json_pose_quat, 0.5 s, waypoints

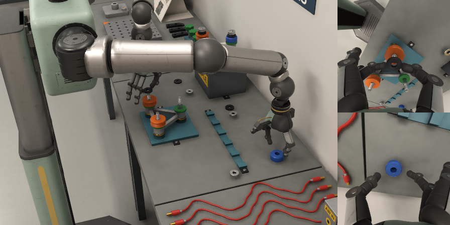R 673 -284 53, 1 0 -100, -27 96 0, 60, tips 0 -40 145, 23 103 129, 0 38 147, -23 100 131. L 315 104 129, 1 0 -100, 86 52 0, 29, tips 0 25 129, 23 -78 145, 0 -22 131, -23 -78 145. Base. Camera 45 -1434 1067, 18 81 -56, 96 -26 -6
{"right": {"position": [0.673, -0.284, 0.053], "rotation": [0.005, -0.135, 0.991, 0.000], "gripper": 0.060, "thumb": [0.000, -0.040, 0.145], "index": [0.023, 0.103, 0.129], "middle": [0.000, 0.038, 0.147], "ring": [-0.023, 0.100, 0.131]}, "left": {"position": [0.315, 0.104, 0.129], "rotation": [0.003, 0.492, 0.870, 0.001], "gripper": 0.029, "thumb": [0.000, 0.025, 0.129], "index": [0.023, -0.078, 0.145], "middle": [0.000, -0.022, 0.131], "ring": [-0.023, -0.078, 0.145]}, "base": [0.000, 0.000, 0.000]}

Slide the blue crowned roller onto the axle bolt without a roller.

{"right": {"position": [0.673, -0.283, 0.029], "rotation": [0.005, -0.135, 0.991, -0.001], "gripper": 0.050, "thumb": [0.000, -0.035, 0.145], "middle": [0.000, 0.033, 0.147], "ring": [-0.023, 0.102, 0.129]}, "left": {"position": [0.316, 0.106, 0.121], "rotation": [0.003, 0.493, 0.870, -0.010], "gripper": 0.014, "thumb": [0.000, 0.017, 0.125], "middle": [0.000, -0.010, 0.126], "ring": [-0.023, -0.079, 0.144]}}
